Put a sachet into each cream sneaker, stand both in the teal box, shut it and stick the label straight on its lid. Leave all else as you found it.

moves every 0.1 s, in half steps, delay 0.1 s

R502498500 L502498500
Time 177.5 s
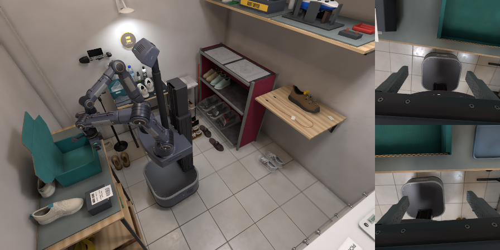C545 R330742488500600500448500585110e373655547 L358727426500600500447500585110e435655423

R502486502498498502500 L512492486497498504500
R501468508493496505500 L526482463493496507500
R501448510488492510500 L541470441488492510500
R498432512486490512500 L552462423486490514500
R497420510486488514500 L560458412484488516500
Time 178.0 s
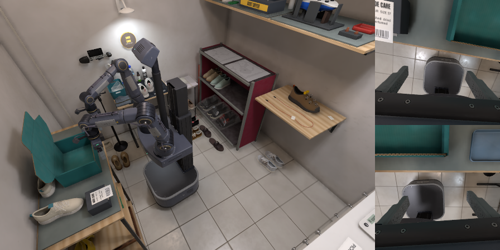C545 R329734490496600494444502583110e377654551 L363723417495600494444502583110e442654423

R495416507486486514500 L562458410483488518500
R497416508486486514500 L560458412485488518500
R501418508486486516500 L557458413485488518500
R510422514485488518500 L560456412485488518500
R521432519485488520500 L559456414485490518500
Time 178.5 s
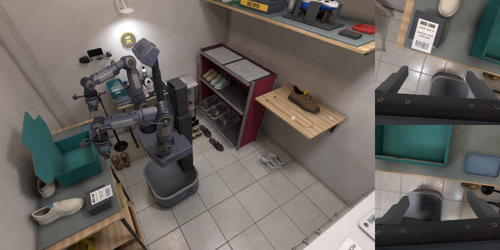C545 R329711492482596478433505574110e391654564 L380711391479595478434503575110e468654424

R531442525485490522500 L560456412485490518500
R540454530485490522500 L557458413485490518500
R542466530487492520500 L554460421487490516500
R538478528489494519500 L546466434490490515500
R527490520492498511500 L529476456492494511500
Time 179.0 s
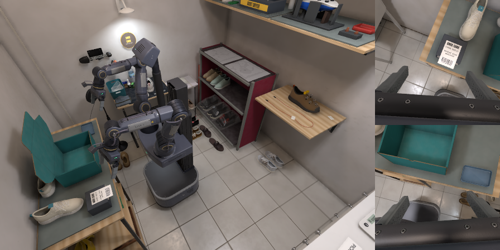C545 R338700499467588465427500568110e408661578 L394701370467588465428500569110e481656429

R513496510 L513490482
R502500502500500500500
hold
R500500502
hold
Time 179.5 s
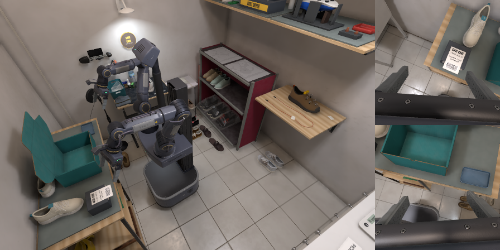C545 R340699500466586463427500568110e410662580 L396699367466587464427500568110e482656430

hold
L500500502
hold
L500498502
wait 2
R500498500
R500492500e498492500 L502492500e502494498
R502480500e500480500 L502480500e502480498
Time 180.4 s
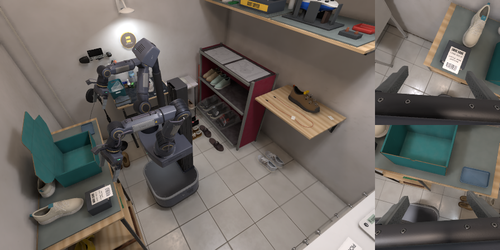C545 R340699500466587463427500568110e410662580 L396699368466587464427500568110e482656429

R502466500e500466500 L500466502e500466500
R502456502e500458500 L500454502e500458500
R500446502e498454500 L500444502e498456500
R500446500e498456500 L502446500e500456500
R500450500e498456500 L502452500e500456500
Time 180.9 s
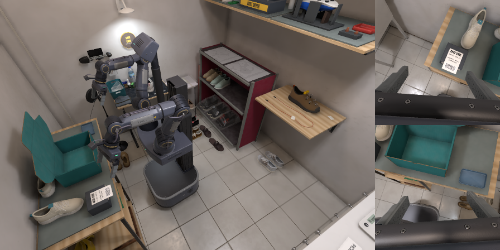C545 R340688500466587463427500568110e410652580 L396688368466587464427500568110e482645429

R502456500e500456500 L502456500e500456500
R502458500e502456500 L500456502e500456500
R502458500e500456500 L500458500e500456500
R500452502e500456500 L500454500e500456500
R500454502e500456500 L502454500e500456500
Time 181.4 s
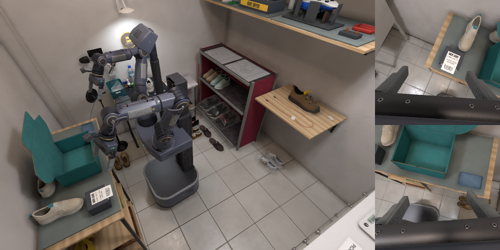C545 R340677500466587464427500568110e410640580 L396677368466587464427500568110e482634429

R500458500e500458500 L502458502e500458500
R502460500e500458500 L502460502e500458500
R502458500e500458500 L500458500e500458500
R502458502e500458500 L500458500e500458500
R500462502e502458500 L500462500e500458500
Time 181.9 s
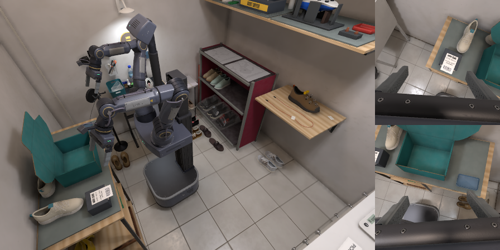C545 R340667500466587463427500568110e410631580 L396667368466587464427500568110e482625429

R500472502e502460500 L500470502e502458502
R500484500e502474500 L502482502e502474502
hold
L502500500
hold
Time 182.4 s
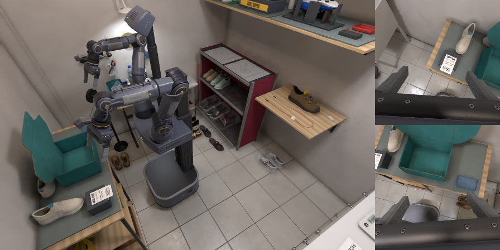C545 R340661500466587463427500568110e410623580 L396661368466587464427500568110e483617430

hold
hold
B502504495
B506514482
B513528465
L501502492 B519540449
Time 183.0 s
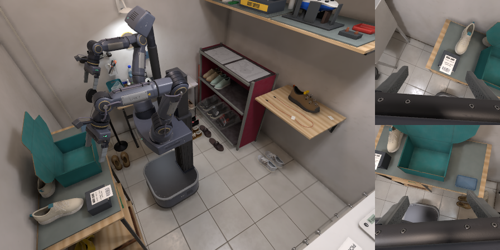C545 R340661501465586464429500571110e415624576 L392660367464586464429500571110e480617422

B524549437
B526552433
B528553430
B525548437
B521541446
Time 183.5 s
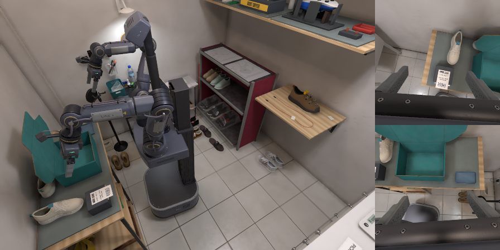C545 R344661494457587474447500585110e434624551 L364661351457587474447500585110e461617386

B514530461
B507516479
hold
hold
hold
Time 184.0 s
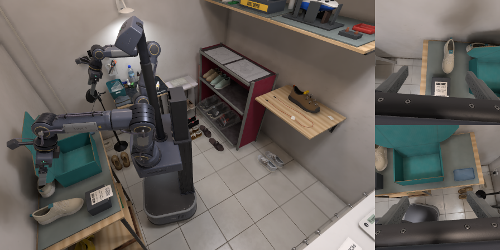C545 R345661492455587478456500590110e439624542 L351661348455587478456500590110e454617375

hold
hold
hold
hold
L500504502500502500460
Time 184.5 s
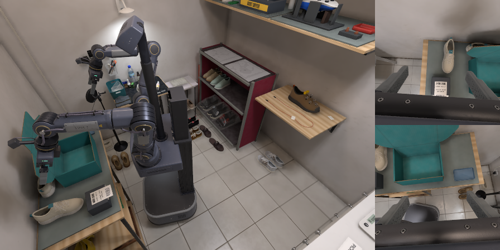C545 R345661492455587478456500590110e439624542 L351661348455587478456500590110e454617375

L492528499494516497460
L482558497489534492460
L469584493485550490500
L459598490484558487500
L453602487484562487460
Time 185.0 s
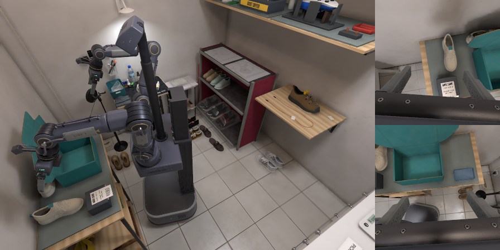C545 R345661492455587478456500590110e439624542 L345677347455588485487511599085e446616375

L448600484484564487460
L442594479486564486465
L437590477486562486500
L431584476488560486500
L427582477490560484500
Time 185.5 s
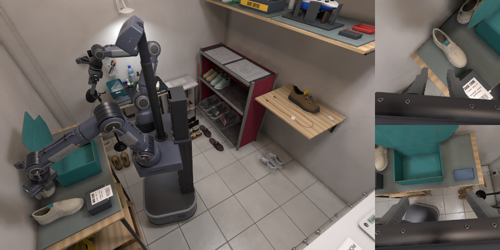C545 R345661492455587478456500590110e439624542 L329702341462592497543520588036e417618373

L422578482493556481500
L421578490493552479500
L421576504491546478500
L425576515491540476500
L429580526490534474500
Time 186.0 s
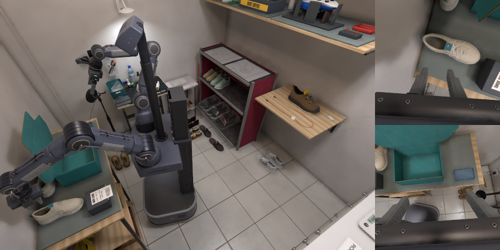C545 R344661492455587478456500590110e439624542 L310720339479598504578514562036e391631367

L439580531489528476500
L455572532491520480500
L470562526492512487500
L486538514495504493500
hold
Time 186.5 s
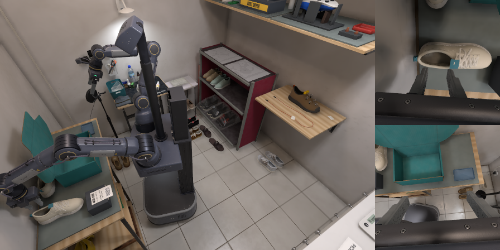C545 R344661492455587478456500590110e439624542 L297740346499600499590502544036e368653371

hold
L502498500
L500502500
L500520500
L500538500500502500500
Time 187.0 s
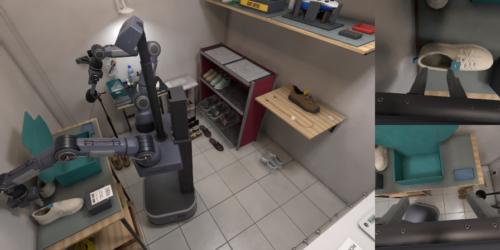C545 R344661492455587478456500590110e439624542 L297741346498600499589502545036e367655372

L500554500
L498558500
L500552500
L500544500
L502536500
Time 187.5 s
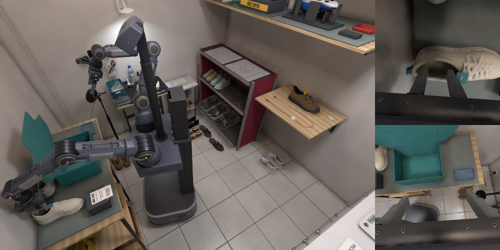C545 R344661492455587478456500590110e439624542 L296754346499600499590501544036e364661371

L502534500500500500526
L502520500
hold
hold
hold
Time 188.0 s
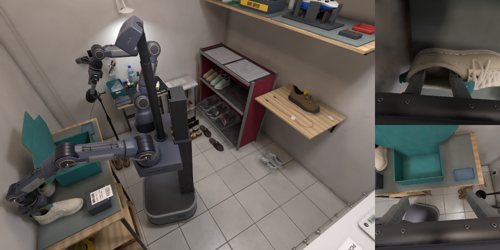C545 R344661492455587478456500590110e439624542 L296760346499600499590501544048e363665370

hold
hold
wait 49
L502494498
L507472495500494500500
L512444488500488500500
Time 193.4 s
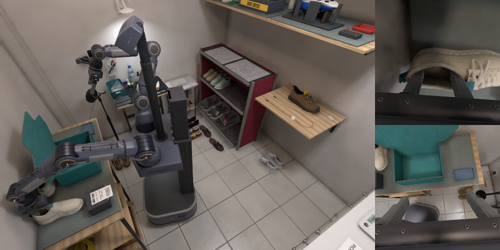C545 R344661492455587478456500590110e439624542 L296760346499600499590502544050e363664370

L517418482500484500500
L521404479500480500500
L529398480500480500500
L542406486502482500500
L565428499500488500500e551426510
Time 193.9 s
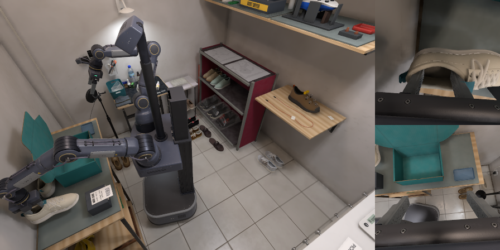C545 R344661492455587478456500590110e439624542 L302738341498600499581502558050e372649370

L584452517e562418515
L596476536500500498500e568422516
L594488550502504498500e566432516
L581496567502502498500
L567496583
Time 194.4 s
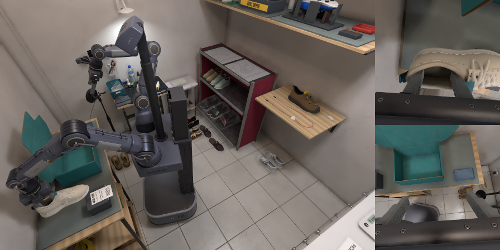C545 R345661492455587478456500590110e439624542 L321729347498600499580502560050e386633373

L550496596500496498500
L538498601500494498500
L522512600500498498500
L504530594500506498500
L483556572500514498500
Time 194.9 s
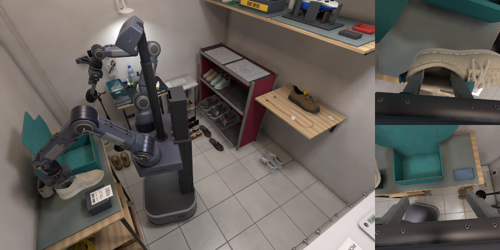C545 R345661492455587478456500590110e439624542 L332730371498600499578502562050e395623381

L464572549502522500500
L459570528502522500500
L467554517502518500500
L482530510500510500500
L495510503500504500500
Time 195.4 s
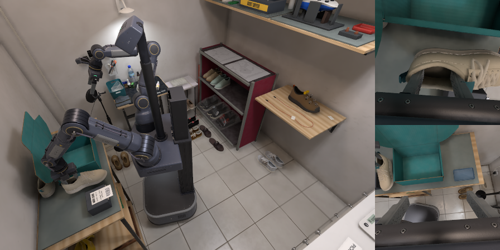C545 R344661492455587478456500590110e439624542 L325746383498600499587502549050e381632385

hold
hold
hold
hold
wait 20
L504514501
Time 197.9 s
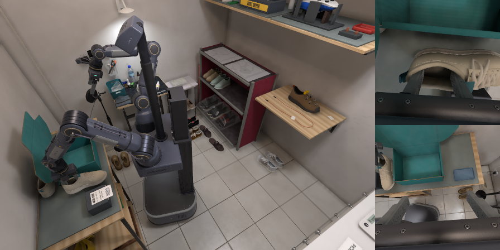C545 R344661492455587478456500590110e439624542 L324748383498600499588502548050e379633385

L504532501
L504542501500498500500
L504540501
L504536499
L502530498
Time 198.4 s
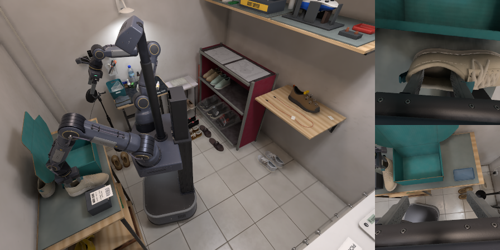C545 R344661492455587478456500590110e439624542 L324757384498600499587502548050e375637385

L502516500
hold
hold
L502500500500500500481
hold
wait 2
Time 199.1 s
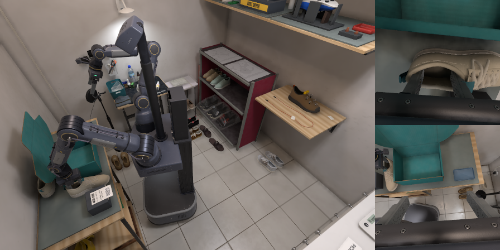C545 R344661492455587478456500590110e439624542 L324760383498600499588502548042e373639385

hold
hold
hold
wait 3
L504484501
L504460501
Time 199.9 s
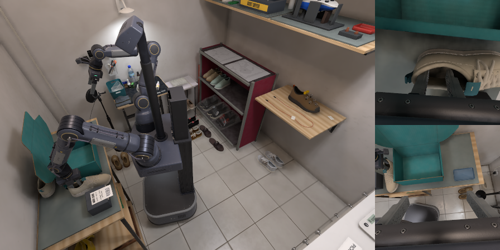C545 R344661492455587478456500590110e439624542 L324759384499600499588502548031e374639385

L502436500500500500540
L502418498502500500540e542458502
L510416485507498505540
L523422465516498514540
L526438447523496520540
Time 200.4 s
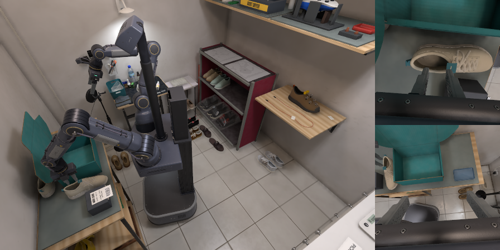C545 R344661492455587478456500590110e439623542 L326740380494600504587503549046e387628381

L517456438527496522533
L495480437529496520500
L473502437529496520500
L450518442529496520500
L431530449530496519500
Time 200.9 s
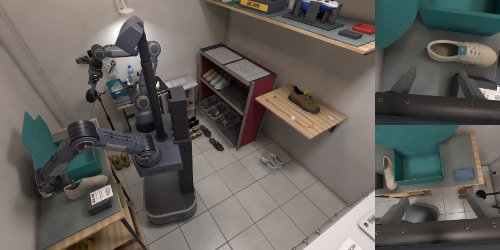C545 R344661492455587478456500590110e439623542 L323737364475592528584506554079e396632361

L416536463530496517500
L408538476530496517500
L404534494530496517500
L400530509530496517500
L406522519530496515500
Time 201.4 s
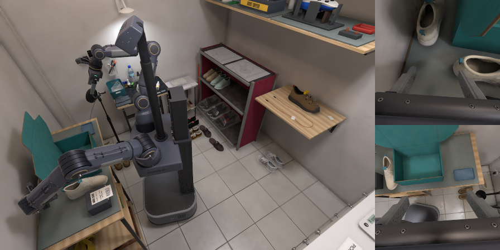C545 R344661492455587478456500590110e439623542 L301745359463579549582503557079e386651349

L422514525527498512500
L446506520517498509500
L476502513
L495498507502498502500
hold
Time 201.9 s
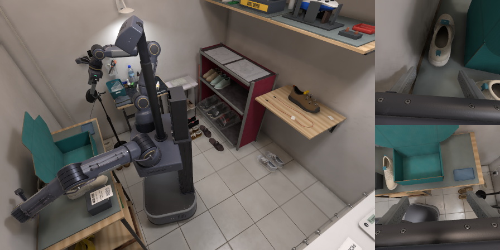C545 R344661492455587478456500590110e439623542 L287748363456567560581500559079e378669347

L504498501500500500500
L496504512502500500500
L483512530505500505500
L473522549509500507500
L467526558511500508500
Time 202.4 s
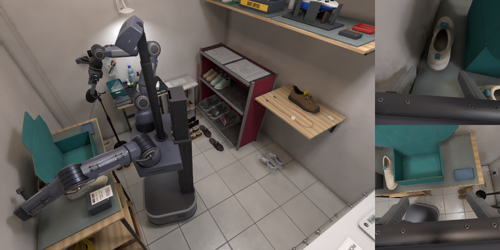C545 R345661492455587478456500590110e439623542 L284750367455564562581500559079e377671347

L467526558509500507500e469538518
L470524550507500507500
L476522541
L481522536504500503500
L479522531
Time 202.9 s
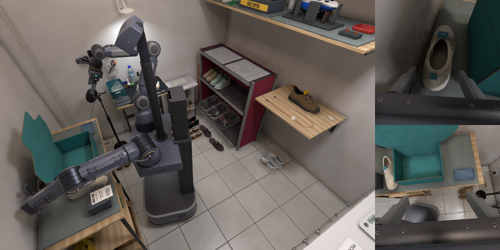C545 R344661492455587478456500590110e439623542 L276757380452558566581500559079e370681351

L481524530
L482522528
L482520528
L487514520
L494508511
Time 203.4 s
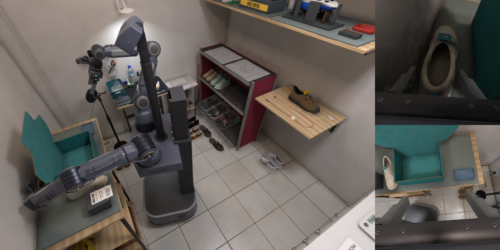C545 R344661492455587478456500590110e439624542 L271763387452557566581500559079e365688356

hold
hold
L502498500500500500463
hold
hold
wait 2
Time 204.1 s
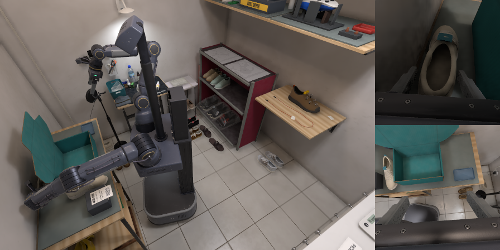C545 R344661492455587478456500590110e439624542 L270764388452557566581500559065e365688356

hold
L502498500
hold
hold
hold
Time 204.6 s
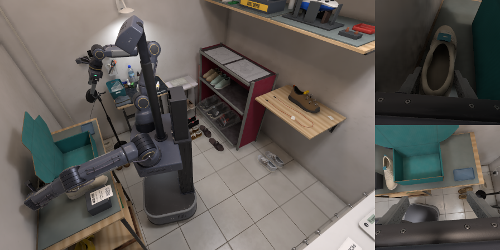C545 R344661492455587478456500590110e439623542 L270764387451557566581500559059e365688356

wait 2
L510498489
L520498471
L531496452
L537496443
L539496441
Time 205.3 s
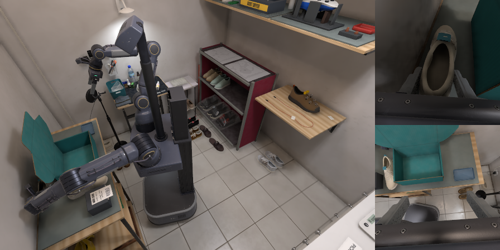C545 R344661492455587478456500590110e439624542 L276764379452557566581500559059e369687351

L539496441
L541494443
L543496442
L546496438
L550498437
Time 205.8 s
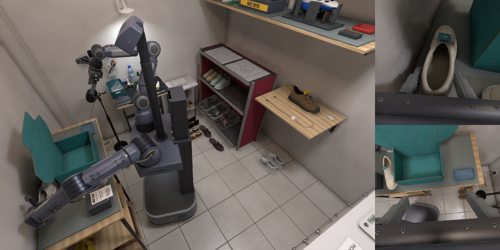C545 R344661492455587478456500590110e439624542 L286763364452557566581500559058e377685343

L554496433
L557496432
L556498437500500500500
L556498435
L554496437
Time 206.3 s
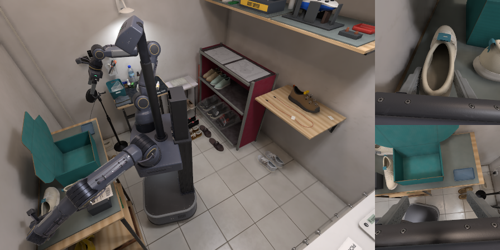C545 R344661492455587478456500590110e439624542 L299763348452558566581500559058e384684336

L547496444
L534498463
L517498482
hold
hold
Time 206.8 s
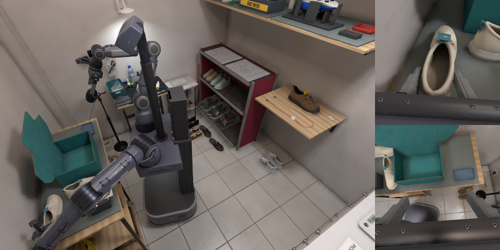C545 R344661492455587478456500590110e439623542 L307763337452558566581500559058e391684332

L502496502
hold
hold
L502494500
hold
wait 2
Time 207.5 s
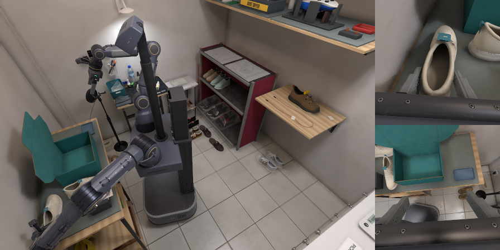C545 R344661492455587478456500590110e439623542 L307763337452558566581500559058e391684332

L502498502500500500530
hold
hold
L502496502502500502500
hold
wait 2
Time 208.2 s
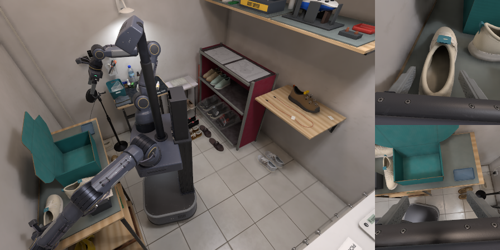C545 R345661492455587478456500590110e439623542 L307763338451557566581500559088e391684332

hold
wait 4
L509490493
L520476477
L530458460
L533446454
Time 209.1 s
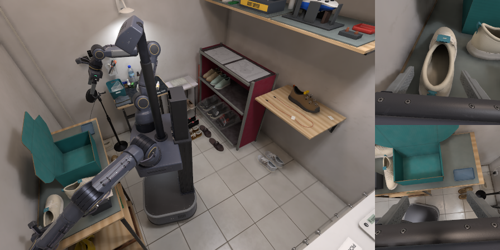C545 R344661492455587478456500590110e439623542 L310760334451557566580500559088e392683331

L522428463496496501500e520450499
L501410478493492507500e519428509
L493396503489488508500e530404515
L508400525487484506500e549386523
L530406543487482504500
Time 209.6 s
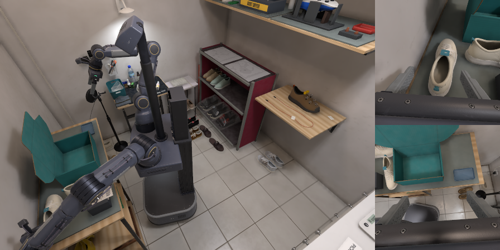C545 R344661492455587478456500590110e439624542 L313736330443559557575508566088e402661333

L549416552490484501500
R502498502500506500500 L559424553490486497500
R499500504500516500500 L565428556492488497500
R499500506500528500500 L566434558493488495500
R499500506500536500500 L566434558495488493500
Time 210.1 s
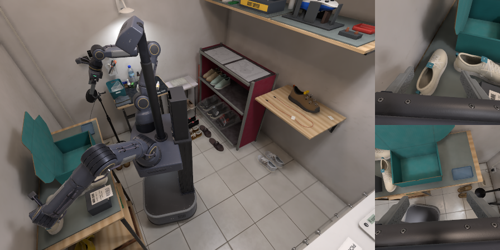C545 R344661492453587483465500594110e439623541 L327717343437565544566513574088e420633348

R499500506500542502500 L566430560495488491500
R499500508500544502500 L562430560495488491500
R501498508500546500500 L560430561496488489500
R501498506498546500500 L560428561498488488500
R499500506498546500500 L557426563498488488500
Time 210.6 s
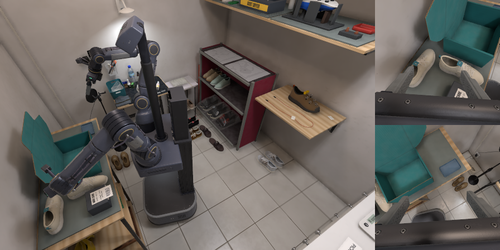C545 R344661493450587500500500600110e438621537 L342701357438571534558512581088e434619367

R501500506500546500500 L553426564498488486500
R501500506500546500500 L547424564498488484500
R501500506500546500500 L543422563498486484500
R501500506500544500500 L539420566499486482500
R501500506500544500500 L534420568499486480500e538500572
